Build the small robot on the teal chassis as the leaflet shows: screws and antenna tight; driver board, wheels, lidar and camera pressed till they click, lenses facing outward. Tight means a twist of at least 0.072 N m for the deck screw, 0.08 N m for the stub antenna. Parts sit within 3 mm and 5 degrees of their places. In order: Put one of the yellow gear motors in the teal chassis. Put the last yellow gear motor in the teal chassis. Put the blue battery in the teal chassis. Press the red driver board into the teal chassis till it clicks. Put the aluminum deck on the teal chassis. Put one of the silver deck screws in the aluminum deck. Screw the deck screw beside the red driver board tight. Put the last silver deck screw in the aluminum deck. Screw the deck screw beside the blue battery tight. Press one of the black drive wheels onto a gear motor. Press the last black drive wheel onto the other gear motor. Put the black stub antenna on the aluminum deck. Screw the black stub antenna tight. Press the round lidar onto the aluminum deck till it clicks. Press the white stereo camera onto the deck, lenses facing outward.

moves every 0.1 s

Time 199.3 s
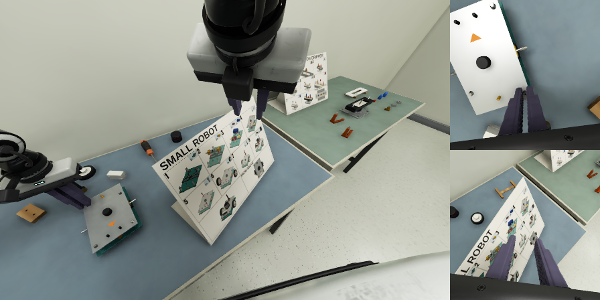C546 R514543321517582555595501470036e577483293 L388617300500600500410500457008e370537228

L499502500500550500500
L499502500500538500500
L500502500500521500500
hold
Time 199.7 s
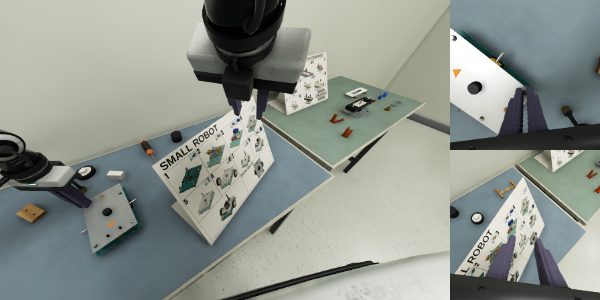C546 R514543321517582555595501470036e577483293 L388617300500600500400500500008e370537228

hold
L500500500500500500500
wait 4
L500500500500500500510
L500500500500500500509
hold
hold
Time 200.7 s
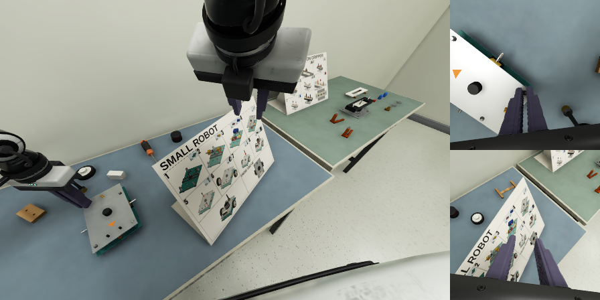C546 R514543321517582555595501470036e578483292 L388617300500600500400500500007e370537228

hold
hold
L499496501
L498488502502500501500
L493480508505497503500
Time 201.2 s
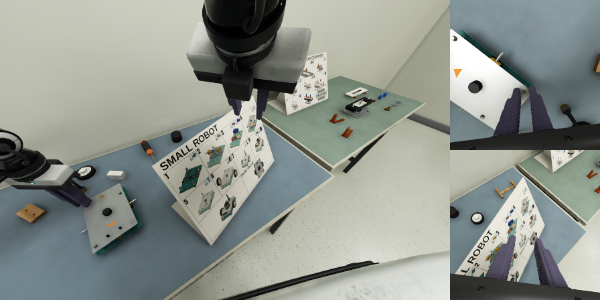C546 R514543321517582555595500470036e578483292 L388615300500600501400500500016e370537227

L484475520509492505500
L475478532514488505500
L466485542519484506500
L461493547521482506500
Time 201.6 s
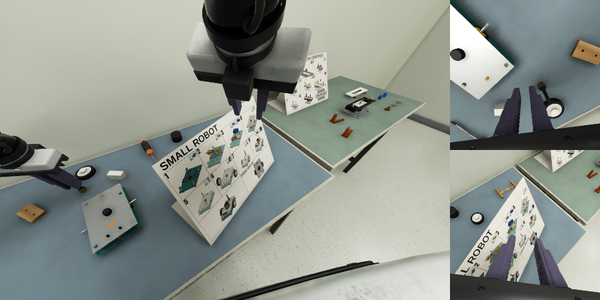C546 R514543321517582555595501470036e577483292 L377605313490597520402493482016e369535226

L460499550523483505500
L462505548522485504500
L467512541519488502500
L476517531515491502500e502507507
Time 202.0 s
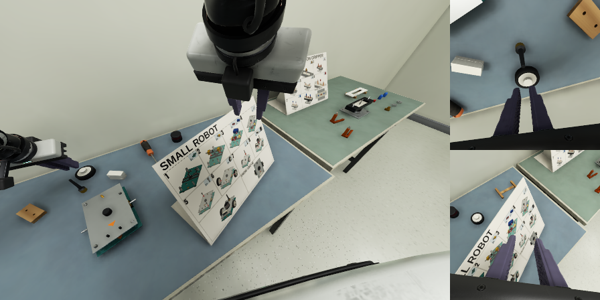C546 R514543321517582555595501470036e578483292 L360607333477587544409497458016e370539229

L486520519509495501500
L494516510504498501500
L498509503
L500503500501500500500
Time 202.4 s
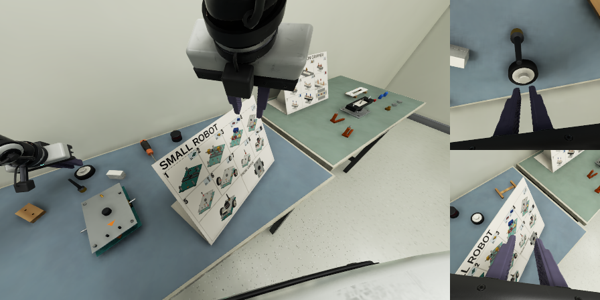C546 R514542321517582555595501470036e578483292 L356613338473582550412499453016e371540231

hold
hold
L500500500500500500535
hold
hold
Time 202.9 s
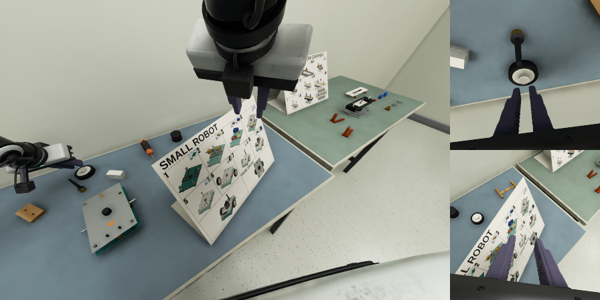C546 R514542321517582555595501470036e578483292 L356613338473582551412500453016e371540231

hold
hold
hold
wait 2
L500502501
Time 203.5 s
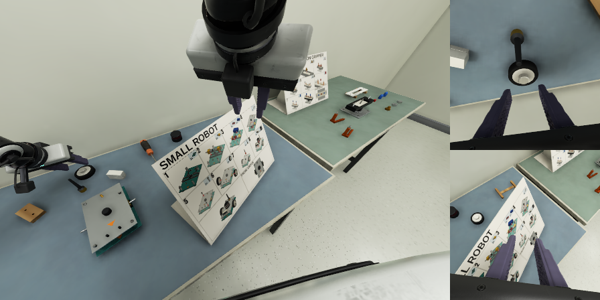C546 R514542321517582555595501470036e578483292 L356613338473582551412500453051e371540231

L500506501
L499511501
L498515502
L499515502
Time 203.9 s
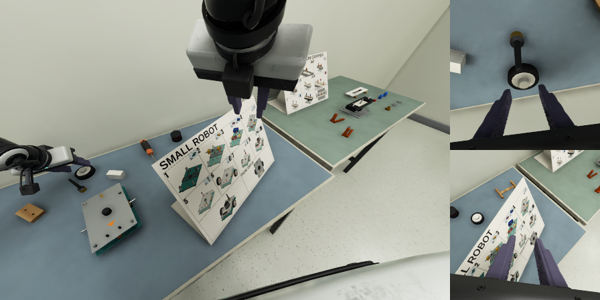C546 R514542321517582555595501470036e578483292 L356618339474582550412500453051e371542232

L499512502
L499508501
hold
hold
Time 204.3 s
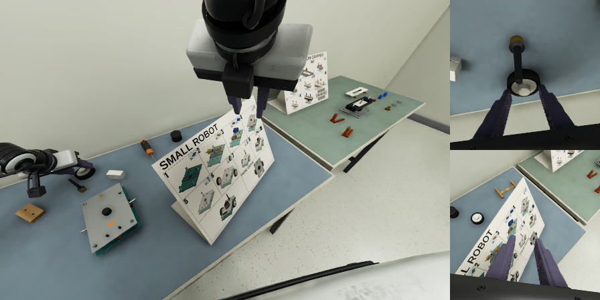C546 R514542321517582555595501470036e578483292 L356621339473582550412500453051e372543234

hold
L500500500500500500460
L500500500500500500460
L500500500500500500460
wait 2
L500500500500500500469
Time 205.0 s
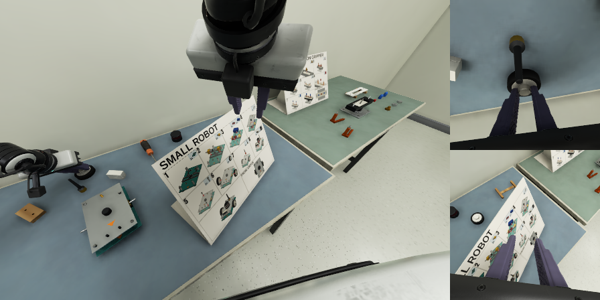C546 R514542321517582555595501470036e578483292 L356621339473582551412500453023e372543233

hold
hold
L500495501
L500485501
L500473500
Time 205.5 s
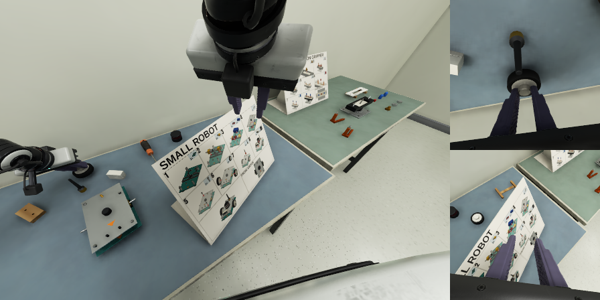C546 R514542321517582555595500470036e578483292 L356617339473582550411500453022e371542233

L500461499
L500453500
L500451500
L500456500
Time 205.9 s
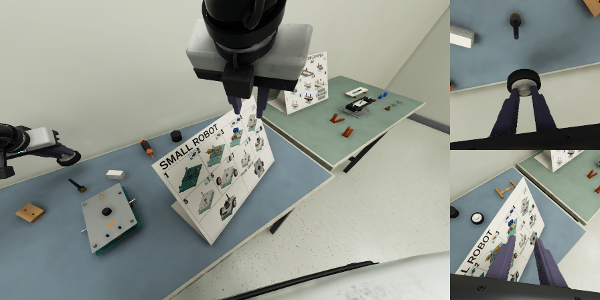C546 R514542321517582555595500470036e578483292 L356597339473582551411500453022e370537230

L500466500
L500478501
L500490501
hold
